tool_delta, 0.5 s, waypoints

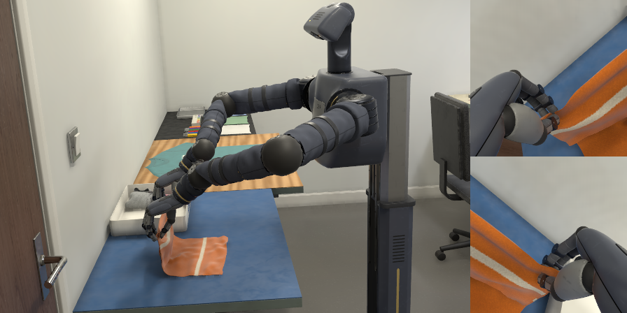R -257 622 1716, -16 99 -1, -98 -16 -12, 0, tips 16 39 124, 21 54 125, 4 55 125, -13 48 122, -27 50 110. L -250 622 1497, -17 99 1, 98 17 -10, 0, tips 18 -42 122, 21 -57 125, 4 -58 125, -12 -53 122, -28 -55 109. Base. Camera 748, -1 26 97, 100 6 0

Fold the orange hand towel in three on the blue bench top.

R495558570491500501500t501515494i499491497m500495498r500500500l500500500 L492442570508500500499t499490496i500507497m500503498r500500500l500500500 B500500500
